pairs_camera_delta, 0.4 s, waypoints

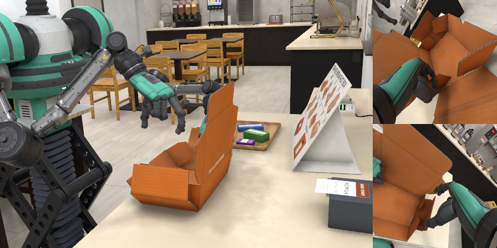R -60 4 981, 4 96 29, 88 11 -46, 86, tips 14 -4 125, 24 97 126, 6 97 125, -10 40 66, -21 39 60. L 79 103 1200, 21 97 13, 35 -20 92, 0, tips 18 -38 105, 19 -52 108, 7 -45 62, -10 -43 56, -22 -42 51. Base. Camera 495, -5 -96 -28

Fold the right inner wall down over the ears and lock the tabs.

R: position x=-31 y=+65 z=-43 rotation rx=-1.7 ry=-9.0 rz=-9.6 grip=-1 thumb thumb_x=+0 thumb_y=+0 thumb_z=+0 index index_x=+0 index_y=+1 index_z=+0 middle middle_x=+0 middle_y=+0 middle_z=+0 ring ring_x=+0 ring_y=+0 ring_z=-1 little little_x=+0 little_y=+0 little_z=+0 | L: position x=+0 y=+5 z=+1 rotation rx=+0.2 ry=+0.1 rz=+0.3 thumb thumb_x=+3 thumb_y=-16 thumb_z=-8 index index_x=+5 index_y=+19 index_z=-18 middle middle_x=+0 middle_y=+0 middle_z=+0 ring ring_x=+0 ring_y=+1 ring_z=+0 little little_x=+0 little_y=+0 little_z=+0 | base forward=+0 left=+0 turn_left=+0.0
